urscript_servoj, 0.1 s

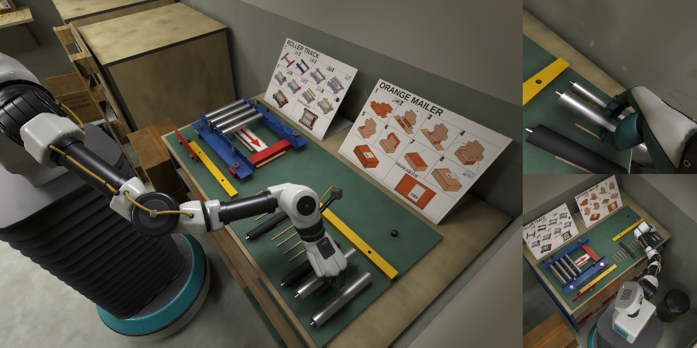R joints 15 58 57 19 -76 81, 316 -781 69, 0 0 -100, -21 -98 0, 21, tips 15 27 124, 24 64 126, 6 64 125, -10 41 57, -22 42 51. Torso joints 332. Base. Camera 15 -891 757, 47 50 -73, 68 -73 -6
servoj([0.2668, 1.0154, 0.9916, 0.3375, -1.3274, 1.4129])
rq_move(198)
set_thumb([0.015, 0.027, 0.124])
set_index([0.024, 0.064, 0.126])
set_middle([0.006, 0.064, 0.125])
set_ring([-0.010, 0.041, 0.057])
set_little([-0.022, 0.042, 0.051])
set_torso([0.332])
set_base([0.000, 0.000, 0.0000])

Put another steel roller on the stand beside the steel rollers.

servoj([0.2418, 1.0795, 1.1436, 0.4081, -1.4668, 1.4540])
rq_move(238)
set_thumb([0.018, 0.058, 0.112])
set_index([0.022, 0.048, 0.120])
set_middle([0.005, 0.049, 0.118])
set_ring([-0.010, 0.043, 0.056])
set_little([-0.021, 0.042, 0.051])
set_base([0.000, 0.000, 0.0003])
